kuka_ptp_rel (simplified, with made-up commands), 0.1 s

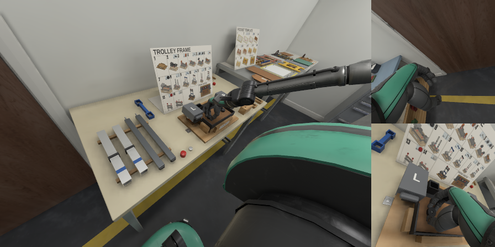R joints 39 129 -57 127 67 -20 57, 390 -493 826, 0 0 -100, 95 -32 0, 15, tips 15 33 124, 25 62 125, 5 64 125, -10 43 56, -22 42 51. L joints -34 61 72 127 65 -86 33, 391 497 929, 0 0 -100, -90 -44 0, 31, tips 15 -24 125, 24 -70 125, 6 -70 125, -10 -40 66, -21 -39 60. Torso joints 157. Base. Head -42 34. Camera 169 -59 1199, 46 -55 -69, -65 -74 16

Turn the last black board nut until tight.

R: GRIP(11.9)
R: SET_thumb({thumb_x -4.6, thumb_y -12.7, thumb_z 4.1})
R: SET_index({index_x 1.6, index_y 7.0, index_z 2.0})
R: SET_middle({middle_x -0.9, middle_y 8.1, middle_z 3.0})
L: GRIP(30.8)
